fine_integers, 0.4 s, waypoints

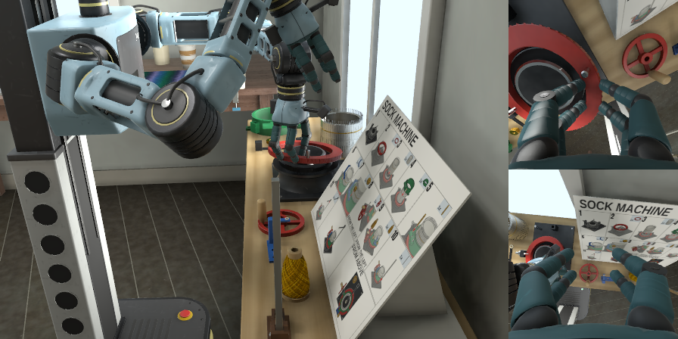R 515 -214 1086, 44 5 -89, 11 -99 0, 51, tips 19 -34 131, 19 34 131, -19 34 131, -19 -34 131. L 466 -73 869, -2 -2 -100, -52 -86 3, 15, tips 19 14 128, 19 -17 131, -19 -16 131, -19 14 129. Base. Camera 405 -1119 1321, -2 91 -42, 100 0 -4
51489,-21369,108557,-30256,-1713,-7121,5150,1857,-3395,13122,1857,3374,13105,-1857,3374,13105,-1857,-3375,13104,46635,-7276,86867,30007,-8372,-190,1493,1896,1417,12809,1857,-1697,13116,-1857,-1646,13141,-1857,1449,12917,0,0,0

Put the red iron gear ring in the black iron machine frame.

51507,-21312,108562,-30250,-1721,-7165,5160,1857,-3439,13124,1857,3356,13136,-1857,3356,13136,-1857,-3357,13136,46634,-7076,86667,30076,-8396,-112,0,1881,-1685,11026,1857,3476,7131,-1857,3510,7188,-1857,-3394,8622,-16,-16,-1
